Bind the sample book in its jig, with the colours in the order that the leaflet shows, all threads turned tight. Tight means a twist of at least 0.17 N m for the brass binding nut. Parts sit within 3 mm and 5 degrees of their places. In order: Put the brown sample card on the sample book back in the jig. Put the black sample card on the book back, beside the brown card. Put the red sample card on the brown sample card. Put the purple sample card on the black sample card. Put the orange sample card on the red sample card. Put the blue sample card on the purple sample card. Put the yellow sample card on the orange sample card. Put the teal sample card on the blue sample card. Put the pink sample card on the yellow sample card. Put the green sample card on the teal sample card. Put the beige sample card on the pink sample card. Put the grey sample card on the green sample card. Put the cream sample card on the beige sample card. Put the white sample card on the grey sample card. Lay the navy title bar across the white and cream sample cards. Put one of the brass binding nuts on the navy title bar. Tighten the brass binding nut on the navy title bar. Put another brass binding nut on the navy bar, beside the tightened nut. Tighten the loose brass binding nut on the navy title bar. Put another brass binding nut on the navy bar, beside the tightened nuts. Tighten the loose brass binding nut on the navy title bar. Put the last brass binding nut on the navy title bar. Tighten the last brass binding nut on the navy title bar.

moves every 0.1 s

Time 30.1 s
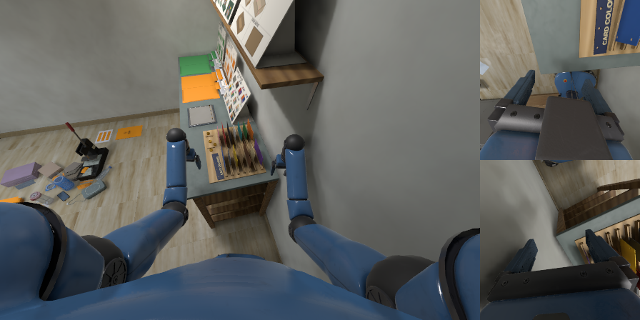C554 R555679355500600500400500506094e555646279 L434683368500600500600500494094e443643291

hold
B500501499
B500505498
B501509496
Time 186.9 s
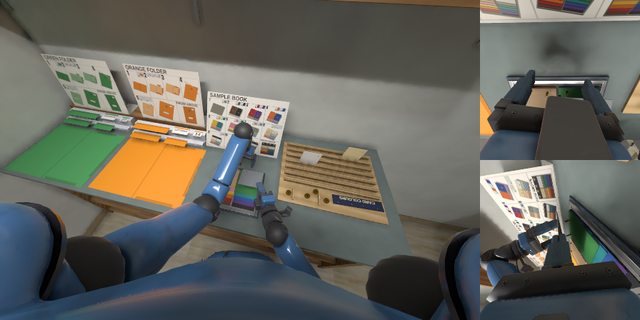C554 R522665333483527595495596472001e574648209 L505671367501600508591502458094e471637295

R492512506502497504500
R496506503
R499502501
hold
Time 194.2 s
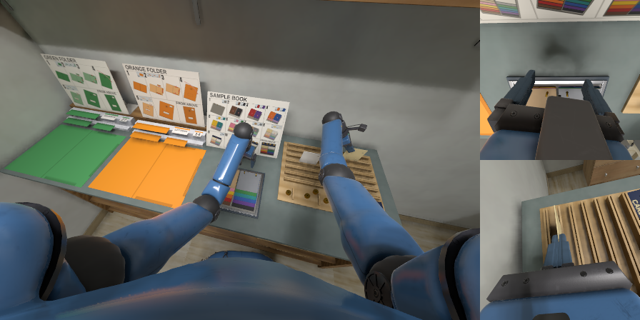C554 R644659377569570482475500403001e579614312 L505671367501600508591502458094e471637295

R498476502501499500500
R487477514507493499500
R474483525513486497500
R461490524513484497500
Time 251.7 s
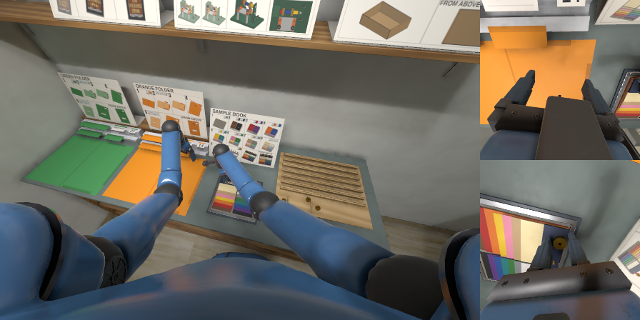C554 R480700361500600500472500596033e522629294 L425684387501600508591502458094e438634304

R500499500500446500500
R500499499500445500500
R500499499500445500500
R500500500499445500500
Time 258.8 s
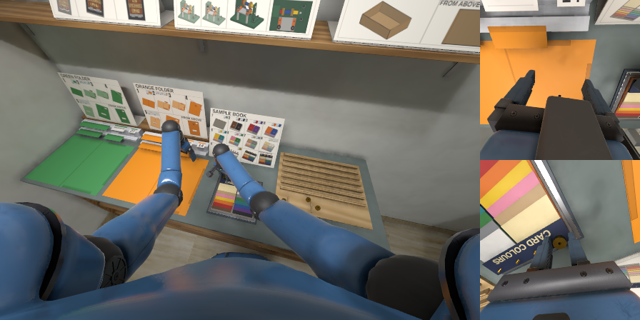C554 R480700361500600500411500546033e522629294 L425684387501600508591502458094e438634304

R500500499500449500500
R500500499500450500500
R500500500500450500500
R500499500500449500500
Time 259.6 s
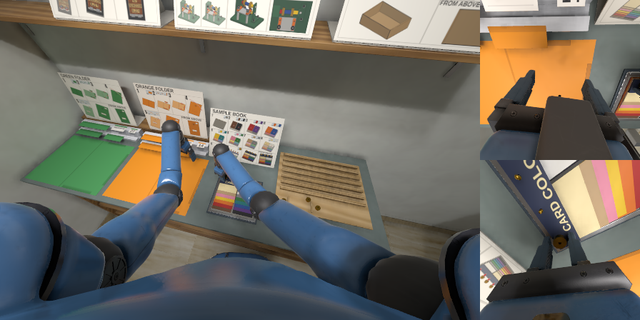C554 R480700361500600500446500416033e521629294 L425684387501600508591502458094e438634304

R500500499500450500500
R500500500500449500500
R500499500500449500500
R501499500500449500500
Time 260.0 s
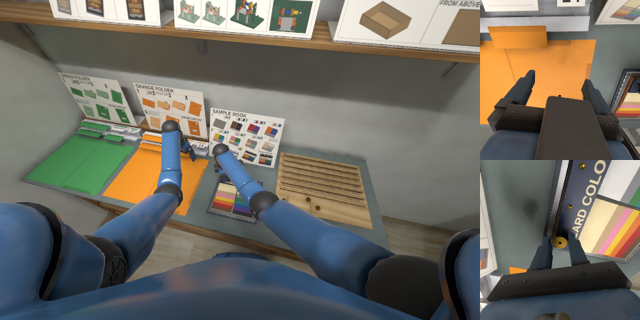C554 R480700361500600500530500405033e521628294 L425684387501600508591502458094e438634304

R501500499500449500500
R500500500500461500480
R500500500500482500500
hold
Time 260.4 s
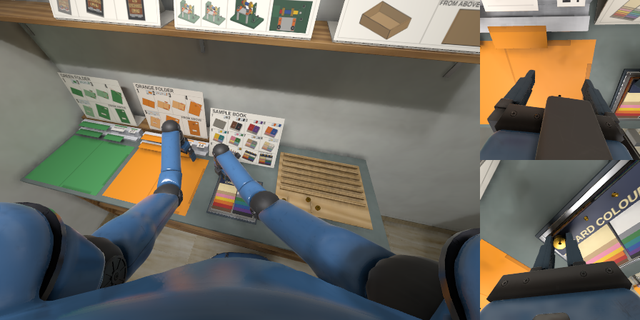C554 R480700361500600500569500428024e521628294 L425684387501600508591502458094e438634304

hold
hold
hold
R500500500500512500500
R500500500500534500500
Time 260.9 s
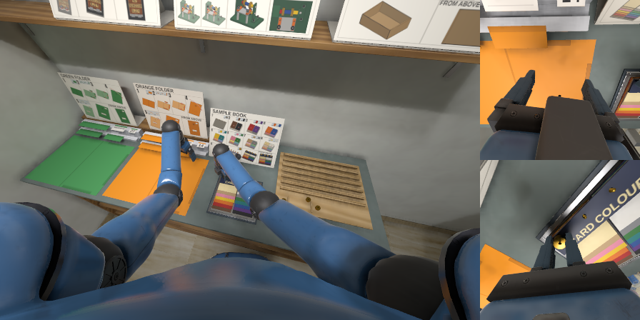C554 R480700361500600500557500418024e521628294 L425684387501600508591502458094e438634304

R500500500500550500500
R500500500500554500500
R500500500500554500500
R500499500500554500500
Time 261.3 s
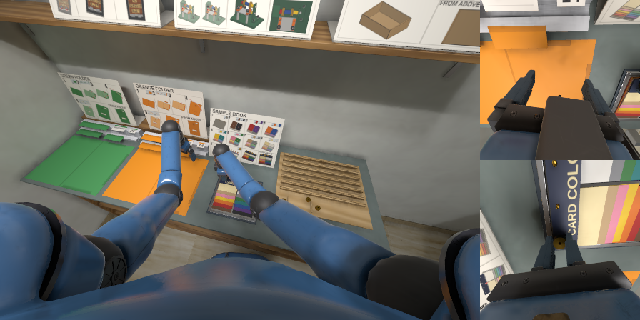C554 R480700361500600500489500401024e521629294 L425684387501600508591502458094e438634304

R500499500500554500500
R500499500500553499500
R500499500500554499500
R500499500500554500500
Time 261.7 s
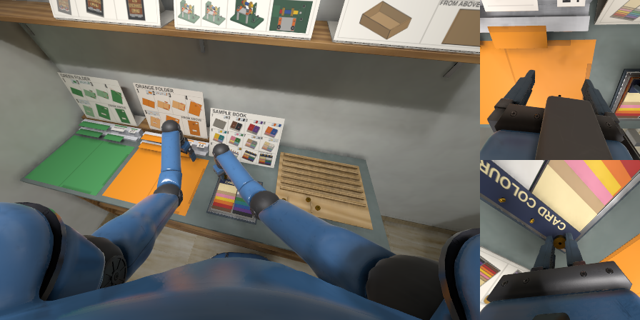C554 R480700361500600499413500450024e521628294 L425684387501600508591502458094e438634304

R500499500500554500500
R500499499500554500500
R500499499500554499500
R500499500500554499500
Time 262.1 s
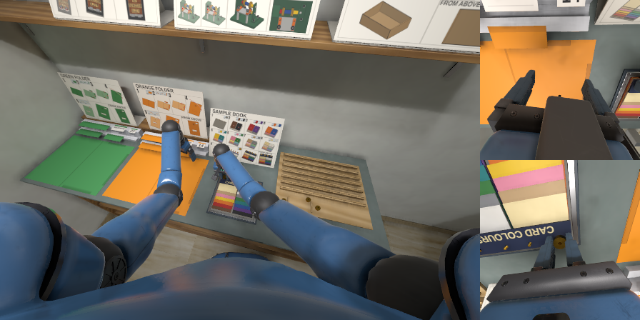C554 R480700361500600500405500530024e522629294 L425684387501600508591502458094e438634304

R500499500500554499500
R500499500500554499500
R500499500500554500500
R499499500500555500500
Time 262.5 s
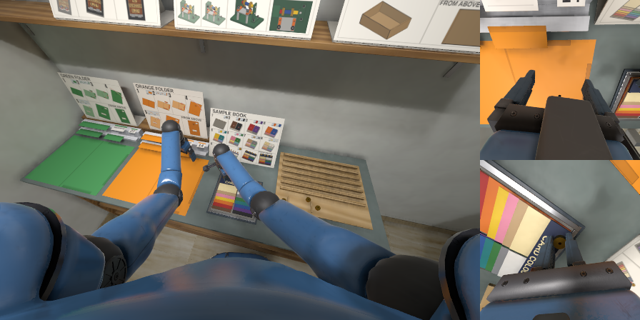C554 R480700361500600500448500585024e522629294 L425684387501600508591502458094e438634304

R500499500500555499500
R500499500500555499500
R500500500501542500500
R499500500501520500500
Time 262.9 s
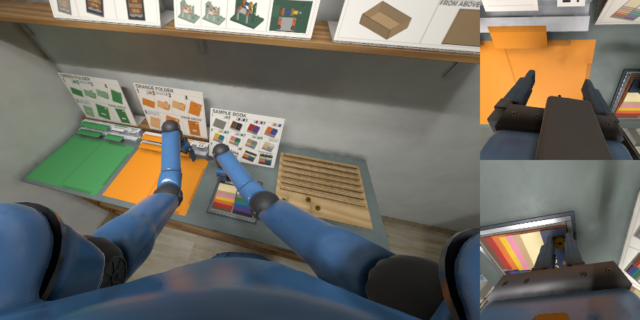C554 R480700361500600500521500598023e521629294 L425684387501600508591502458094e438634304

hold
hold
R500500500500523500500
R500500500500541500500
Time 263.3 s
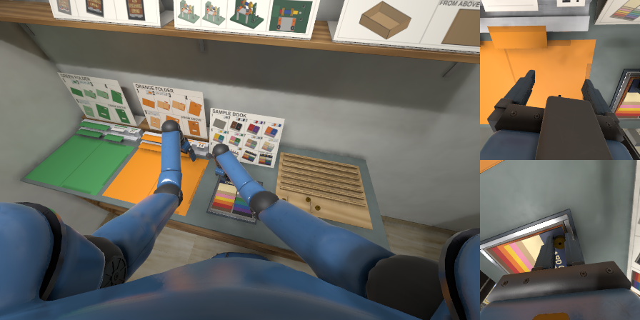C554 R480700361500600500538500592023e521628294 L425684387501600508591502458094e438634304

R500500500500530500500
hold
R500500499500503500500
hold
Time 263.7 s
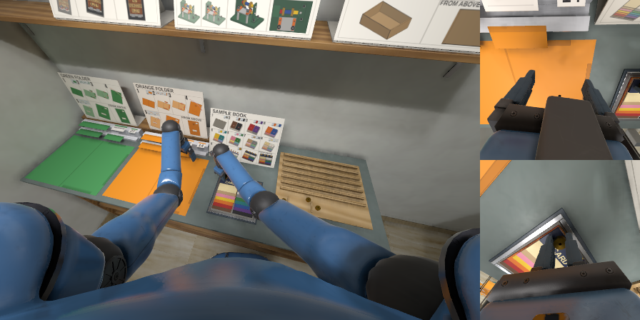C554 R480700361500600500560500580024e521628294 L425684387501600508591502458094e438634304

hold
hold
R500500499500501500512
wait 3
R500499500
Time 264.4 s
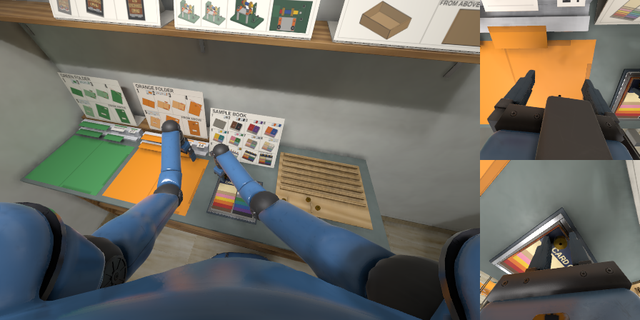C554 R480700361500600500561500579036e521629294 L425684387501600508591502458094e438634304

hold
R501496500500498500500
R501484500500490500500
R504474498500483500500
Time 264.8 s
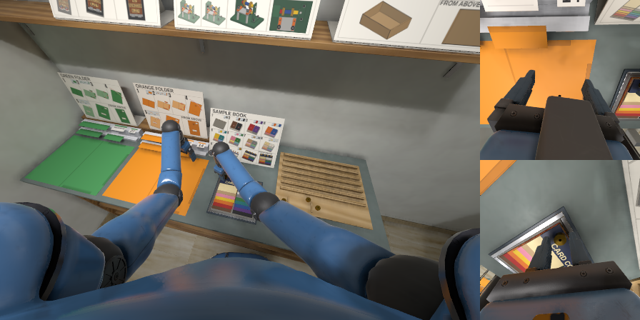C554 R480695361500600500553500585036e522629293 L425684386501600508591502458094e438634304

R519476493500483500500
R535485488500485500505
R545494484499486500500
R550499482499487500500
